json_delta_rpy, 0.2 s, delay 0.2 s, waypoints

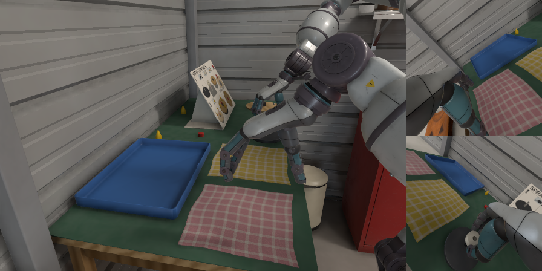R 479 -440 907, -1 0 -100, 100 7 -1, 35, tips 22 29 153, 30 85 155, 6 84 154. L 609 158 997, 0 1 -100, -98 21 0, 119, tips 22 14 152, 30 -130 154, 6 -130 154. Base. Camera 716 654 1290, 3 -92 -38, -100 -2 -3

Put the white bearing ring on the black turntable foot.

{"right": {"position": {"x": -0.2, "y": -0.1, "z": -10.2}, "rotation": {"roll": 0.2, "pitch": -0.4, "yaw": 0.0}, "grip": 0.17, "thumb": {"thumb_x": 1.4, "thumb_y": 12.8, "thumb_z": -2.8}, "index": {"index_x": 0.0, "index_y": -9.7, "index_z": -2.1}, "middle": {"middle_x": 0.2, "middle_y": -3.3, "middle_z": -1.0}}, "left": {"position": {"x": -0.2, "y": -0.1, "z": 0.1}}, "base": {"forward": 0.1, "left": -0.1, "turn_left": 0.0}}
